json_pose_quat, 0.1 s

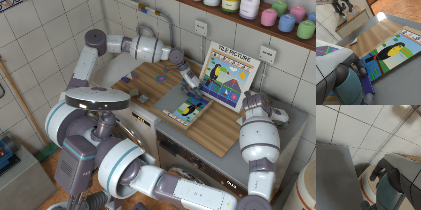R 703 -502 149, 1 -1 -100, 76 -65 1, 37, tips 23 18 142, 23 97 143, 9 54 93. L 738 0 34, 0 -1 -100, -2 100 -1, 33, tips 21 -22 136, 24 -94 137, 9 -56 78. Base. Camera -248 -791 1314, 46 51 -73, 68 -73 -8
{"right": {"position": [0.703, -0.502, 0.149], "rotation": [0.006, 0.907, 0.420, 0.001], "gripper": 0.037, "thumb": [0.023, 0.018, 0.142], "index": [0.023, 0.097, 0.143], "middle": [0.009, 0.054, 0.093]}, "left": {"position": [0.738, 0.000, 0.034], "rotation": [0.001, -0.008, 1.000, -0.004], "gripper": 0.033, "thumb": [0.021, -0.022, 0.136], "index": [0.024, -0.094, 0.137], "middle": [0.009, -0.056, 0.078]}, "base": [0.000, 0.000, 0.000]}

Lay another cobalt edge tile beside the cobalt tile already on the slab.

{"right": {"position": [0.704, -0.502, 0.149], "middle": [0.009, 0.054, 0.092]}, "left": {"position": [0.741, -0.001, 0.040], "rotation": [0.002, -0.005, 1.000, -0.020], "gripper": 0.035, "thumb": [0.020, -0.020, 0.141], "index": [0.023, -0.096, 0.141], "middle": [0.009, -0.055, 0.081]}}
